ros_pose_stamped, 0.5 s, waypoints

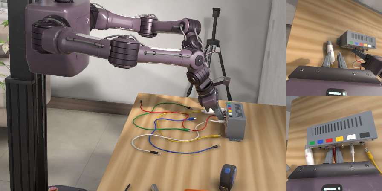R 703 -17 45, 48 26 -84, 6 -96 -26, 9. L 660 116 103, 51 -20 -84, 6 -96 27, 20. Base. Camera 678 -1648 683, -16 93 -34, 98 19 5
right_pose: {position: {x: 0.7026, y: -0.0173, z: 0.0454}, orientation: {x: -0.958, y: 0.003, z: -0.252, w: 0.135}}
right_gripper: {position: 0.0093}
left_pose: {position: {x: 0.6604, y: 0.1165, z: 0.1034}, orientation: {x: 0.956, y: 0.063, z: 0.259, w: 0.122}}
left_gripper: {position: 0.0203}
base: {forward: 0.0000, left: 0.0000, turn_left: 0.000}

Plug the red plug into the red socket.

right_pose: {position: {x: 0.7008, y: -0.0182, z: 0.0472}, orientation: {x: -0.958, y: 0.003, z: -0.253, w: 0.135}}
right_gripper: {position: 0.0203}
left_pose: {position: {x: 0.6597, y: 0.1164, z: 0.1041}, orientation: {x: 0.956, y: 0.062, z: 0.260, w: 0.121}}
base: {forward: -0.0002, left: 0.0000, turn_left: 0.000}
